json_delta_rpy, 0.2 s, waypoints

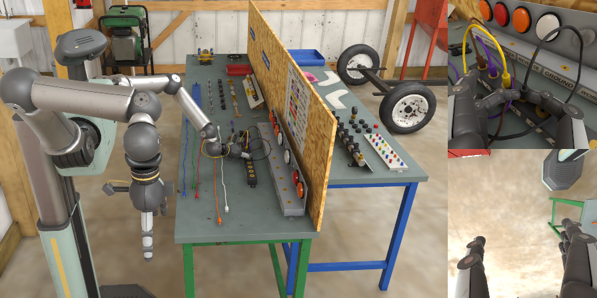R 338 -593 435, 0 0 -100, 0 100 0, 126, tips 0 -75 145, 23 74 147, 0 74 147, -23 74 147. L 685 420 46, 74 52 -43, 57 -82 1, 7, tips 0 15 129, 23 -78 145, 0 -11 131, -23 -78 145. Base. Camera 460 -1316 1057, 5 87 -49, 100 -6 0

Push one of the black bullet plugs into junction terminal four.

{"right": {"position": {"x": 1.8, "y": 1.0, "z": 0.2}, "rotation": {"roll": -0.1, "pitch": 0.0, "yaw": 0.0}}, "left": {"position": {"x": -1.2, "y": -0.5, "z": -12.8}, "rotation": {"roll": -0.1, "pitch": 0.9, "yaw": -0.3}, "grip": 0.00, "thumb": {"thumb_x": 0.0, "thumb_y": -24.5, "thumb_z": -19.0}, "index": {"index_x": 0.0, "index_y": -0.1, "index_z": -0.1}, "middle": {"middle_x": 0.0, "middle_y": 34.7, "middle_z": -33.0}, "ring": {"ring_x": 0.0, "ring_y": 0.5, "ring_z": -0.5}}, "base": {"forward": 0.0, "left": 0.2, "turn_left": 0.0}}
